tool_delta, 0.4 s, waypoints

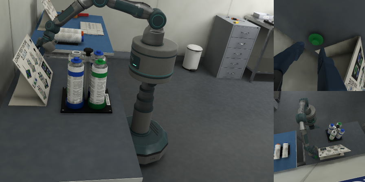R -579 757 1649, -34 85 -40, 76 -1 -65, 46. Base. Camera 1584, 7 48 88, 99 -15 0

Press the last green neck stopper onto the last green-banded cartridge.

R504492537 B500500500
